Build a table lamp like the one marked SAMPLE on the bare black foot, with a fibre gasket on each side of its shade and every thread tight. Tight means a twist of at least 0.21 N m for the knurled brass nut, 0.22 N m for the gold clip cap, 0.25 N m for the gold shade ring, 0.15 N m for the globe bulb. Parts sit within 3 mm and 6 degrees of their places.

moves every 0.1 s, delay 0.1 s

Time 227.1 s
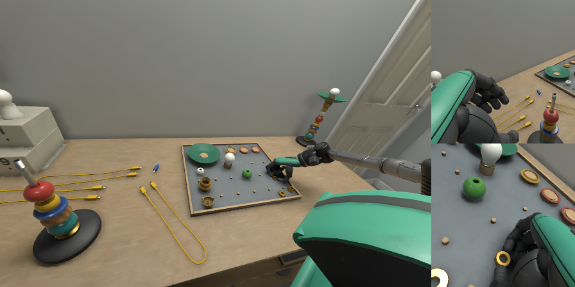C533 R583616369482596480425500566010t517528606i518562608m506543574r490540566l478539559e608533292 L382535279557579522500526403039t515480624i521426625m504426625r488425622l473423609e389554189 E459524

Rt501503499i501497498m500500498r500501498l501500498
Rt501504498i501495497m500500497r500500497
Rm500500497r500500497l501500497
Rt500505498i501493497m500500497r500500497
Rm500500497r500500497l501500497
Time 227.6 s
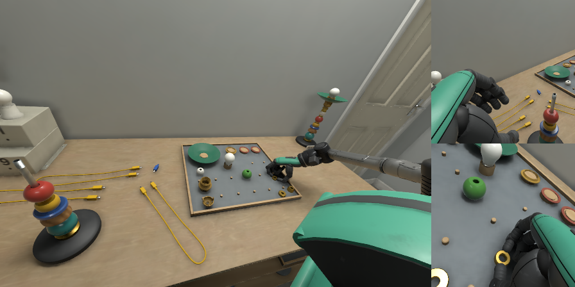C533 R583616369482596480425500566008t518530606i518562608m506543571r490540564l479539557e608533292 L382535279557579522500526403039t515480624i521426625m504426625r488425622l473423609e389554189 E459524

R500498500m500500497r500500497
R499487499m500500497r500500497l500500498
R495475497m500500497r500500497l500500498
R482467491
R468466485499501500500i501493497m500500497r500501498l500501498
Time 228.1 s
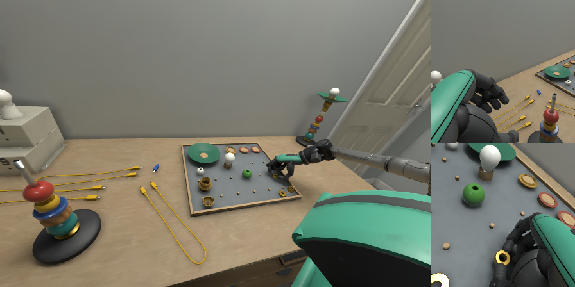C533 R582611369482596480425500566008t518530607i518562608m506543567r490540559l479539554e610531289 L382535279557579521500526403039t515480624i521426625m504426625r488425622l472423609e389554189 E459524

R458471482
R453477482500501500500
R451481482500501500500m500501499r499501499l500501499
R451482481
R451483481499501500500
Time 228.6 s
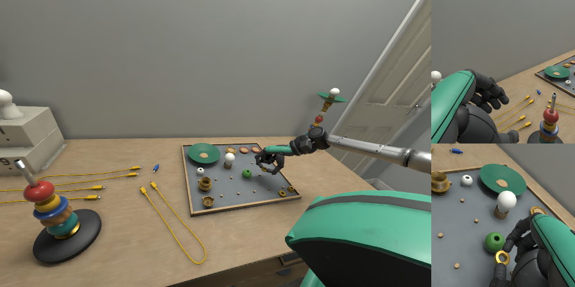C533 R560597361482596480426500568008t518530607i518562608m506544564r490541557l479540552e612524281 L382535279557579522500526403039t515480624i521426625m504426625r488425622l473423609e389554189 E459524

R450484481500502500500m500501499r500501499l500501500
R450484481
R451484481500501501500
R451484482499502501500
R451484482
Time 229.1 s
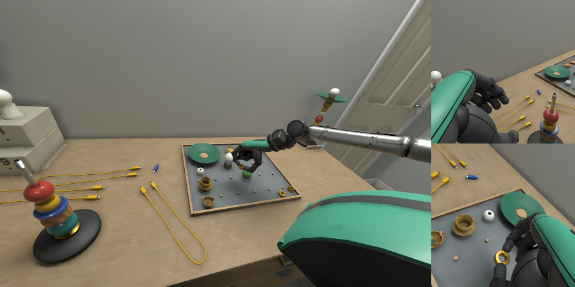C533 R533588351481596481428500569008t518530607i518562608m506545562r490542556l478542551e610517283 L382535279557579522500526403039t515480624i521426625m504426625r488425622l473423609e389554189 E459524

R451484482500501500500
R451484482500502500500
R451484481500502500500e490511525
R451484481
R452484481500502500500
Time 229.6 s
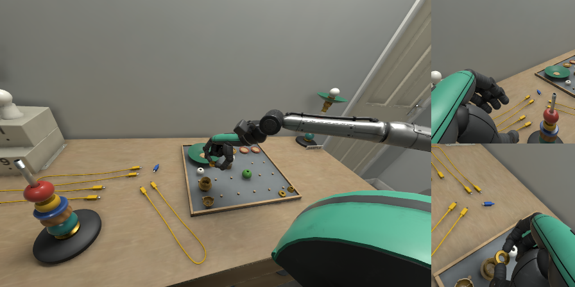C533 R503579340481596481429500571008t518530607i518562608m506545562r490542556l478542551e604520297 L382535279557579522500526403039t515480624i521426625m504426625r488425622l473423609e389554189 E459524

R452484480
R452483479500502501500
R452483479501502501500
R452483479
R452483477500501500500e434543532
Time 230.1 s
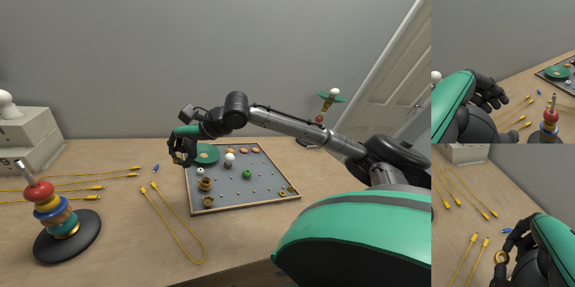C533 R477570329480596481432500573008t518530607i518562608m506545562r490542556l478542551e583548318 L382535279557579522500526403039t515480624i521426625m504426625r488425622l473423609e389554189 E459524

R452483475500501500500
R452483475
R453484475500501500500
R453484474
R453484474501501501500t498504498r500501499
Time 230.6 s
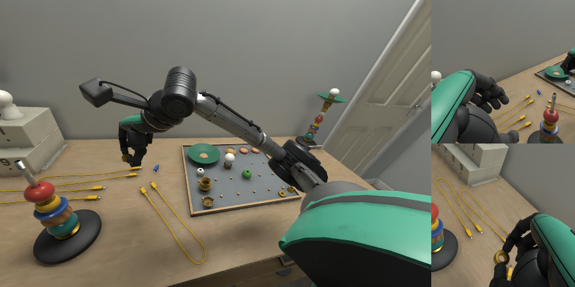C533 R454563318480596481433500574008t518530607i518562608m506545562r490542556l478542551e553557326 L382536279557579522500526403039t515480624i521426625m504426625r488425622l473423609e389554189 E459524

R453484474501501501500
R454484474500501500500
R455484475500501500500
R462486479500501501500
R471489484500501501500e470487492
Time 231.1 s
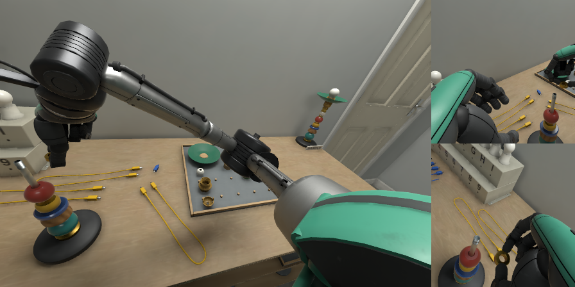C533 R428555304480596482434500575008t516530607i518562608m506545562r490543556l478542551e521552324 L382536279557579522500526403039t515480624i521426625m504426625r488425622l473423609e389554189 E459524

R485494492
R496498497
R500499500
hold
hold
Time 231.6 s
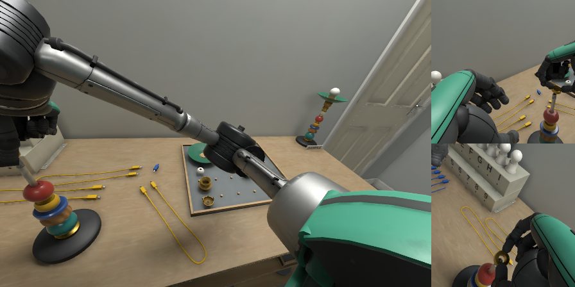C534 R420551300479596482435500576008t516530607i518562608m506545562r490543556l478542551e513548322 L382535279557579522500526403039t515480624i521426625m504426625r488425622l473423609e389554189 E459524

R500502501
R501504502
R501505502t501504497
R500505502
R500505501
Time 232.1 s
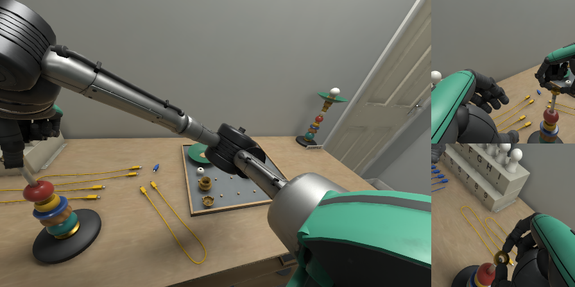C533 R420553301479596482435500576008t517530607i518562608m506545562r490543556l478542551e514549322 L382535279557579522500526403039t515480624i521426625m504426625r488425622l473423609e389554189 E459524

R500505501
R500505501
R500506501
R500506501
R500506501
